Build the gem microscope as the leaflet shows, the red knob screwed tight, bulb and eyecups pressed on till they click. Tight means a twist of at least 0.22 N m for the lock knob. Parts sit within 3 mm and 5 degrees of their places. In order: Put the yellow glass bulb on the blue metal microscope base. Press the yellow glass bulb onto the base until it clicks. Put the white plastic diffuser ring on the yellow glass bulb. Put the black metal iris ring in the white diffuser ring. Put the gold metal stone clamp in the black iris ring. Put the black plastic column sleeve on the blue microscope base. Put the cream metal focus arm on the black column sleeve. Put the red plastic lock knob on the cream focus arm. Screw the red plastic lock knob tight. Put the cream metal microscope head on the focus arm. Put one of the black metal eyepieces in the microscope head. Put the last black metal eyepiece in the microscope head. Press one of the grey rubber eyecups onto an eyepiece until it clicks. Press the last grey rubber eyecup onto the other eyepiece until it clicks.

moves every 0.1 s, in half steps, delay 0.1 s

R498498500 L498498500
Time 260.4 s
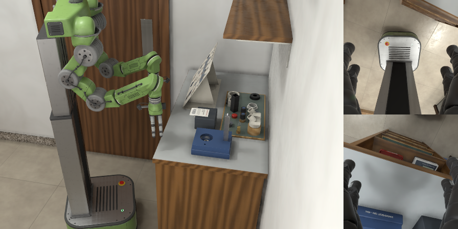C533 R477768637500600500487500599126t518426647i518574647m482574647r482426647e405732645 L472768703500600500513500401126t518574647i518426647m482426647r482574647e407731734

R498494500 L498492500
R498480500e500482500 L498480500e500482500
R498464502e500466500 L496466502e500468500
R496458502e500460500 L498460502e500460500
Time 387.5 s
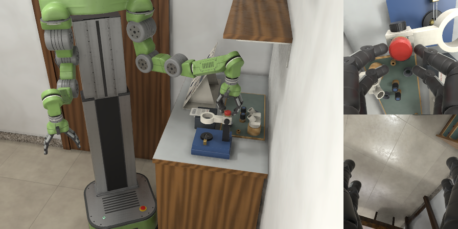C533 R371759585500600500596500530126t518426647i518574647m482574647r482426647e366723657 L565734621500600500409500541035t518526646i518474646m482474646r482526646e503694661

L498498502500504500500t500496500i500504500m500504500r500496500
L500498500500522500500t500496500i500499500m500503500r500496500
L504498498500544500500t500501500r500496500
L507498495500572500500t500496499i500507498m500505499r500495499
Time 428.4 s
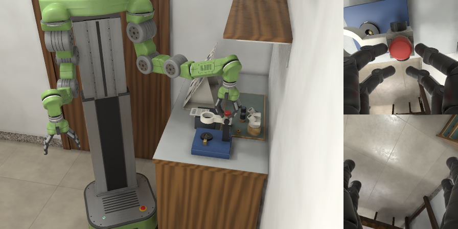C533 R371759584500600500596500530126t518426647i518574647m482574647r482426647e366722657 L562735612500600500592500461039t519528647i518473646m482482644r482519644e503693657

Li500501500r500505502
hold
Lm500498500r500502500
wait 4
L498500502
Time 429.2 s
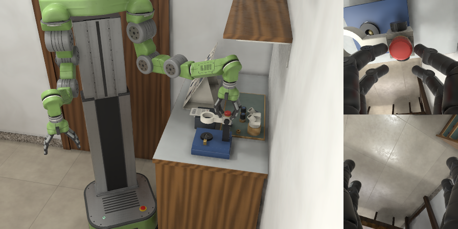C533 R371759584500600500596500530126t518426647i518574647m482574647r482426647e366722657 L562735612500600500592500461037t519526647i518474646m482473647r482526646e503693657

hold
hold
hold
L498484502t500506500i500494500m500494500r500506500
L499468506500496500500t500512500i500489500m500489500r500512500
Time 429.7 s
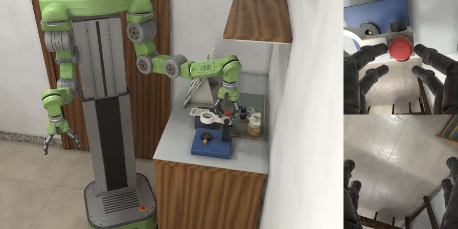C533 R371759584500600500596500530126t518426647i518574647m482574647r482426647e366722657 L562735612500600500592500461037t519526647i518474646m482473647r482526646e503693657

L516454520500482500500t500516500i500484500m500484500r500516500e512464505
Re500500500 L539450538498466498500t500518500i500482500m500482500r500518500e523458510
L557470554498446498500t500518500i500481500m500481500r500519500e533478515
L566496563498432498500t500518500i500481500m500481500r500519500e538496518
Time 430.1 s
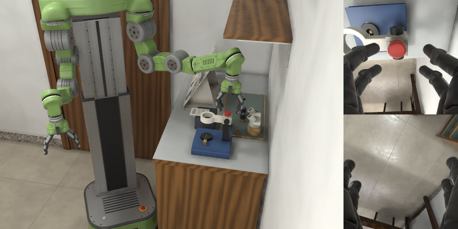C533 R371759584500600500596500530126t518426647i518574647m482574647r482426647e366722657 L566726616501600500597499474067t519542647i518459647m482459647r482541647e505686658

L566514561498428498500t500515500i500484500m500484500r500516500e538506520
L559524556498426498500
L553530551498426498500
L549532549498426496500
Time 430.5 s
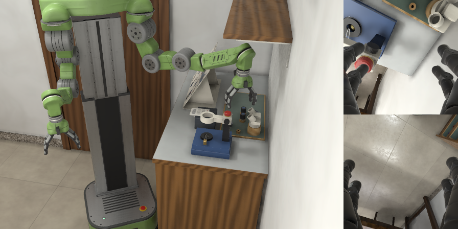C533 R371759585500600500596500530126t518426647i518574647m482574647r482426647e366723657 L581729629501600499596499528107t519562647i518439647m482439647r482561647e514687662

L548538549498426496500
L548544547496426498500
L550548547496428498500
L550552547496432496500
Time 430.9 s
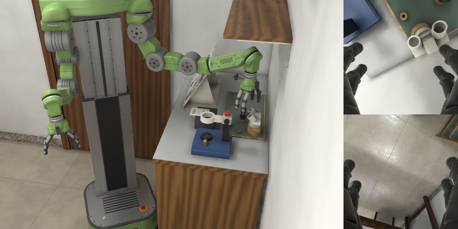C533 R371759584500600500596500530126t518426647i518574647m482574647r482426647e366723657 L593738639503600499566499575109t519563647i518438647m482438647r482562647e521694666

L544550540496444496500
L537542532498458496500
L524530522498474498500
L513518513498486498500
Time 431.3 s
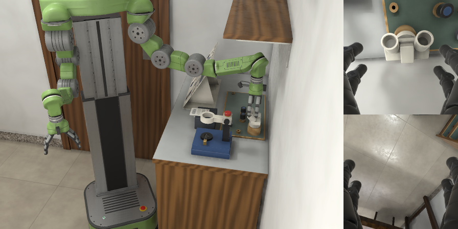C533 R371759585500600500596500530126t518426647i518574647m482574647r482426647e366723657 L604749648504600499528500596110t519563647i518438647m482438647r482562647e527697670

L503506506
hold
L496498502500500498500
hold
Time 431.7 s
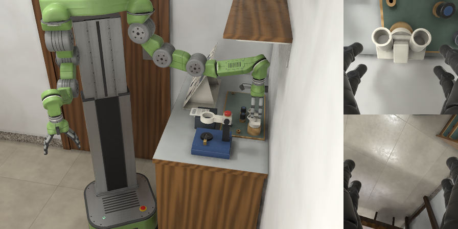C533 R371759584500600500596500530126t518426647i518574647m482574647r482426647e366723657 L606751649505600499522500598110t519563647i518438647m482438647r482562647e529698670

L498500502
L500508500
L502518500
L502528502
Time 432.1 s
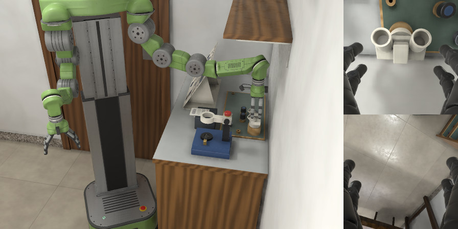C533 R371759585500600500596500530126t518426647i518574647m482574647r482426647e366723657 L606752649505600499521500598110t519563647i518438647m482438647r482562647e528698670

L500538502
L500538502
L500532500
L498522502
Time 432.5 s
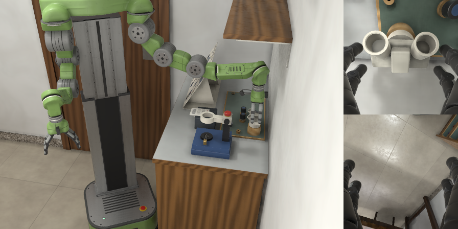C533 R371759584500600500596500530126t518426647i518574647m482574647r482426647e366723657 L607760649505600499522500598110t519563647i518438647m482438647r482562647e529700670

L498512502
hold
hold
hold
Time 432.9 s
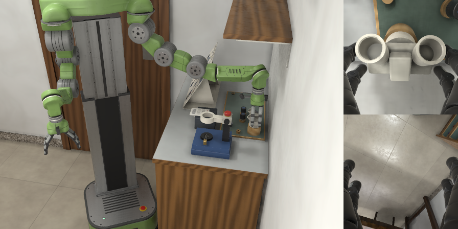C533 R371759585500600500596500530126t518426647i518574647m482574647r482426647e366723657 L607764649505600499522500598110t519563647i518438647m482438647r482562647e529700670

Lt500493500i500505500m500505500r500495500
Lt500488500i500510500m500510500r500490500
Lt500491500i500507500m500507500r500493500
Lt500493500i500512501m500512501r500488501
Lt500480501i500532500m500532500r500470500
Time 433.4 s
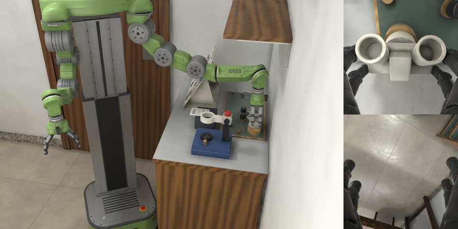C533 R371759584500600500596500530126t518426647i518574647m482574647r482426647e366723657 L607764649505600499522500598097t519556647i518443647m482443647r482556647e529700670

Lt500465497i500552493m500552493r500450493
Lt500463496i500554491m500554491r500448491
Lm500552491r500448491
hold
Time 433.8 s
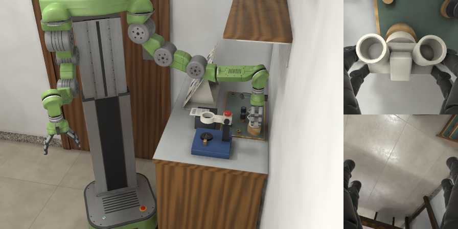C533 R371759584500600500596500530126t518426647i518574647m482574647r482426647e366723657 L607764649505600499522500598093t519554647i518445647m482445647r482554647e529700670

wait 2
L496486502t500465496i500551491m500551491r500449491
L496468502
L498434502t500466496i500550492m500549492r500451492
L496410496i500549492
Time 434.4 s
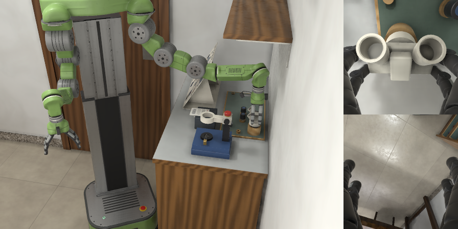C533 R371759584500600500596500530126t518426647i518574647m482574647r482426647e366723657 L607761649505600499522500598093t519554647i518445647m482445647r482554647e529700670

L487400471t500467497i500548493m500548493r500452493
L475406443
L463422426
L456436417
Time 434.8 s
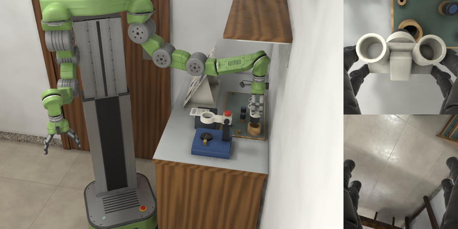C533 R371759585500600500596500530126t518426647i518574647m482574647r482426647e366723657 L604742641506600499521500598093t519554647i518445647m482445647r482554647e528695667

L448444415
L444446416
L435448419
L431450421
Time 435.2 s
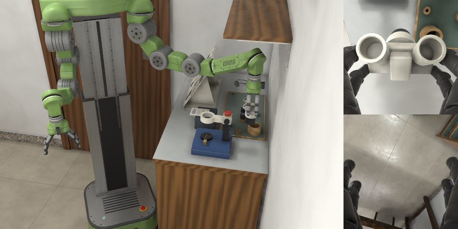C533 R371759584500600500596500530126t518426647i518574647m482574647r482426647e366723657 L593732623506600499522500598093t519554647i518445647m482445647r482554647e524692658

L429454421
L427458421e470476461
L425460424
L421460426
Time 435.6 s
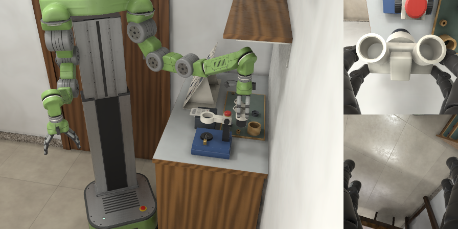C533 R371759584500600500596500530126t518426647i518574647m482574647r482426647e366722657 L578723606506600499522500598093t519554647i518445647m482445647r482554647e516688650

L419464428
L418466430
L416466432
L414468433
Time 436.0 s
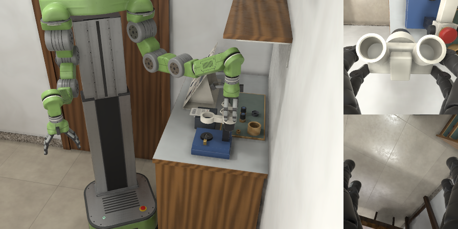C533 R371759584500600500596500530126t518426647i518574647m482574647r482426647e366722657 L561717590506600499521500598093t519554647i518445647m482445647r482554647e508685642

L414474435
L418478438
L429480449
L443486462
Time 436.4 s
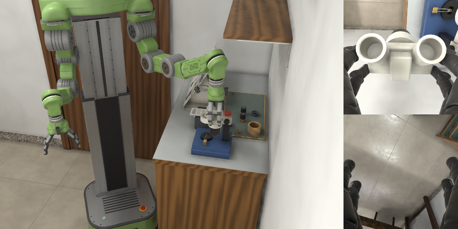C533 R371759584500600500596500530126t518426647i518574647m482574647r482426647e366722657 L543713575506600499522500598093t519554647i518445647m482445647r482554647e500681635

L462490476
L477492488
L488494497
hold
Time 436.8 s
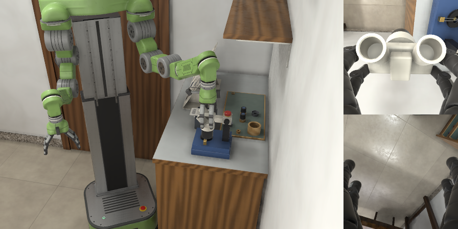C533 R371759584500600500596500530126t518426647i518574647m482574647r482426647e366722657 L536712570506600499522500598093t519554647i518445647m482445647r482554647e495680631

hold
hold
Le497464506
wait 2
B499500500
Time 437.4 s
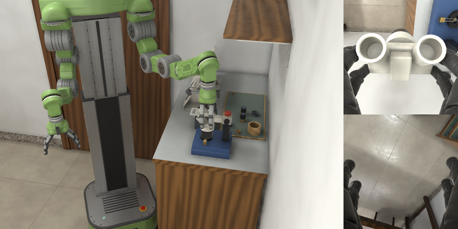C533 R371759584500600500596500530126t518426647i518574647m482574647r482426647e366722657 L536712570505600499522500598093t519554647i518445647m482445647r482554647e495680631

B493503500
R498498504 B482508500
B469514500
B459518500
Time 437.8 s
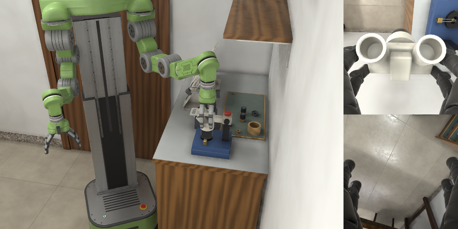C533 R371760588500600501596500530126t518426647i518574647m482574647r482426647e367722661 L536713573505600500522499598093t519554647i518445647m482445647r482554647e496680636

B451521500
B446523500
B444524499
B446523499
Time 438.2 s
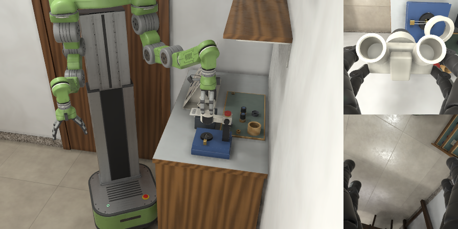C533 R374759615500600500596500530126t518426647i518574647m482574647r482426647e369722684 L539712600505600499522500598093t519554647i518445647m482445647r482554647e498680658

B452521500
B462517500
B473512500
B484507500
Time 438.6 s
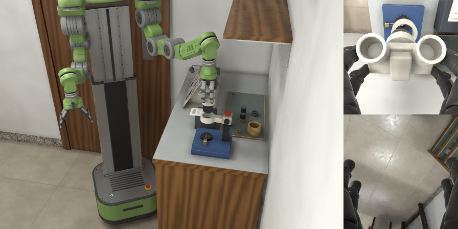C533 R377759636500600500596500529126t518426647i518574647m482574647r482426647e372722706 L541712621505600498522500598093t519554647i518445647m482445647r482554647e501680680

hold
hold
hold
hold
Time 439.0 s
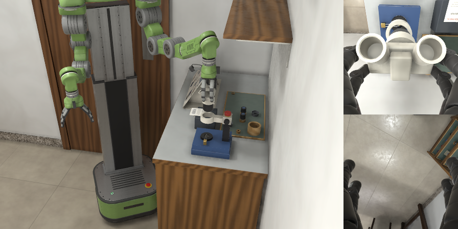C533 R377759638500600500596500529126t518426647i518574647m482574647r482426647e372722710 L541712623505600499522500598093t519554647i518445647m482445647r482554647e501680684

hold
hold
hold
hold
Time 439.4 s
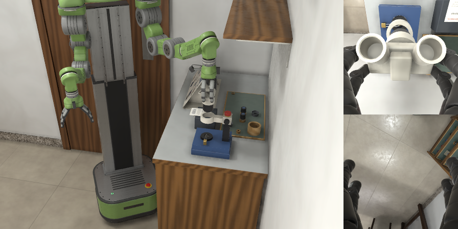C533 R377759638500600500596500529126t518426647i518574647m482574647r482426647e372722711 L541712623505600499522500598093t519554647i518445647m482445647r482554647e501680685

hold
hold
L498498502
L501502506
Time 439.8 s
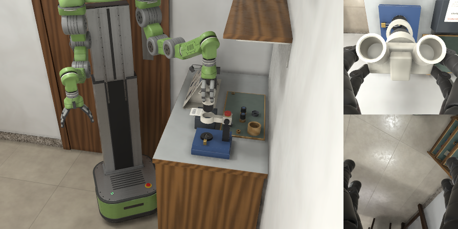C533 R377759638500600500596500529126t518426647i518574647m482574647r482426647e372722711 L542712623505600499522500598093t519554647i518445647m482445647r482554647e501680684

L499508506
L496512504e498510498
L494510499e498504498
L494504497e498500498
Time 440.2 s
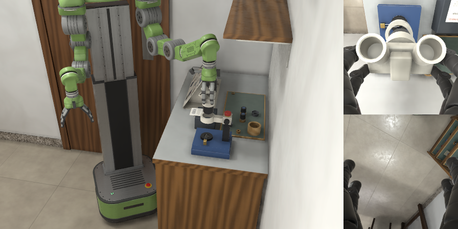C533 R377759638500600500596500529126t518426647i518574647m482574647r482426647e372722711 L542716623505600499522500598093t519554647i518445647m482445647r482554647e501683685

L494500499e500498498
hold
hold
hold
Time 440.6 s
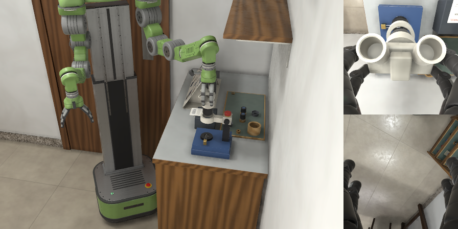C533 R377759638500600500596500529126t518426647i518574647m482574647r482426647e372722711 L541717622505600499522500598093t519554647i518445647m482445647r482554647e501683685

hold
hold
L498494504
L498492504
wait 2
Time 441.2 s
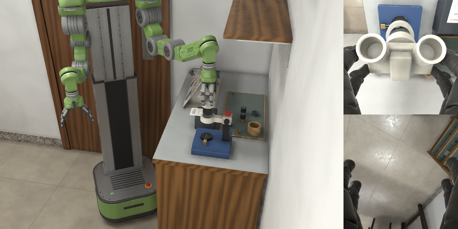C533 R377759638500600500596500529126t518426647i518574647m482574647r482426647e372722711 L541717622505600499522500598093t519554647i518445647m482445647r482554647e501683685

hold
L498498504
L498502502500500502500
L498502502e505496494
L498500500500500502500e502490498
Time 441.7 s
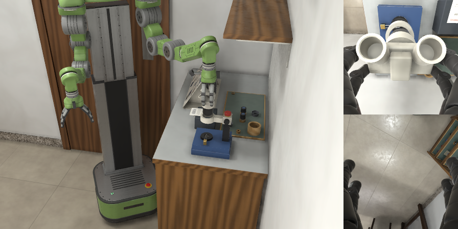C533 R377759638500600500596500529126t518426647i518574647m482574647r482426647e372722711 L541718623505600499522500598093t519554647i518445647m482445647r482554647e501683685

Le502494496
hold
hold
hold
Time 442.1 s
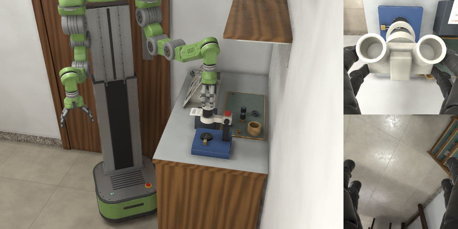C533 R377759638500600500596500529126t518426647i518574647m482574647r482426647e372722711 L542718622504600499522500598093t519554647i518445647m482445647r482554647e501683685

hold
L496496504e500492498
L496500504e498492500
L498502504e500498498
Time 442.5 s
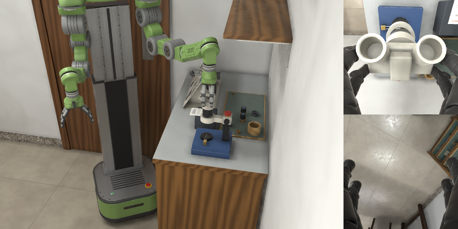C533 R377759638500600500596500529126t518426647i518574647m482574647r482426647e372722711 L541719622504600499522500598093t519554647i518445647m482445647r482554647e501682685

L498504504e500498498
L498504502500500500500e500498496
L496500502e500500496
L496496504e500496498
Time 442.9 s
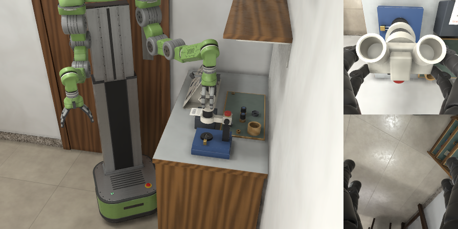C533 R377759638500600500596500529126t518426647i518574647m482574647r482426647e372722711 L542721622504600499522500598093t519554647i518445647m482445647r482554647e501682685

Le500496496
L498494504
hold
hold
L496502502
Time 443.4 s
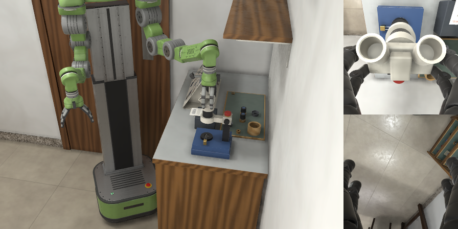C533 R377759638500600500596500529126t518426647i518574647m482574647r482426647e372722711 L542721622504600499522500598093t519554647i518445647m482445647r482554647e501683686

L496510502
L496518502
L496524502
L496524502
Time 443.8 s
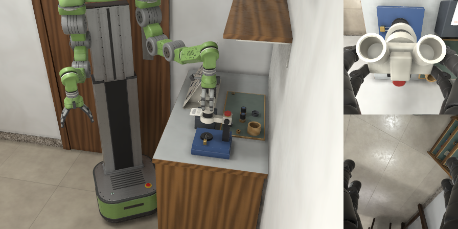C533 R377759638500600500596500529126t518426647i518574647m482574647r482426647e372722711 L541724622504600499522500598093t519554647i518445647m482445647r482554647e501685686

L496518502
L496508502
L496502502
L496498502
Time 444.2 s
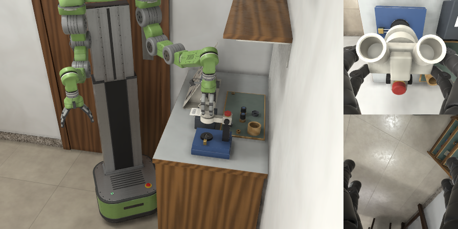C533 R377759638500600500596500529126t518426647i518574647m482574647r482426647e372722711 L541729622504600500522500598093t519554647i518445647m482445647r482555647e500689686

hold
hold
R498496504 Lt500476499i500536497m500536497r500464497
Lt500492501i500512501m500512501r500488501
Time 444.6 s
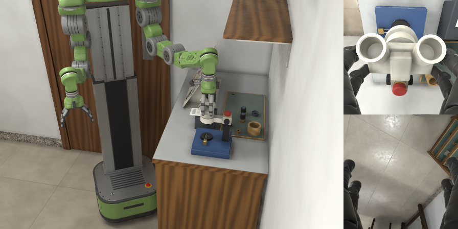C533 R377759638500600500596500529126t518426647i518574647m482574647r482426647e372722711 L541730622504600499522500598093t519554647i518445647m482445647r482554647e500689686

Lt500501500i500499500m500499500r500501500
Lt500501500i500499500m500499500r500501500
Lt500501500i500498500m500498500r500501500
Lt500502500i500498500m500498500r500501500
